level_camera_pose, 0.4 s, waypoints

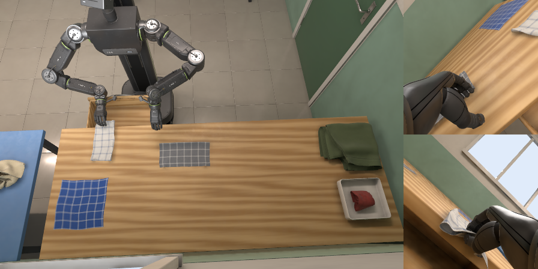R -589 1427 658, 6 74 -66, 7 -67 -74, 0, tips 14 37 101, 18 48 104, 4 48 104, -11 46 102, -24 47 92. L -265 1346 623, 0 100 0, 0 0 100, 44, tips 13 -11 104, 18 -68 105, 3 -67 105, -10 -68 102, -23 -69 92. Base. Camera 2217, 0 92 38, 100 0 0
R353857414506574434507433426000t500500500i500500500m500500500r500500500l500500500 L434836406500600500500500600044t500500500i500500500m500500500r500500500l500500500 B500500500

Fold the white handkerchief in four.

Rt501506498i499494498m500499499r500499500 Ll500501500
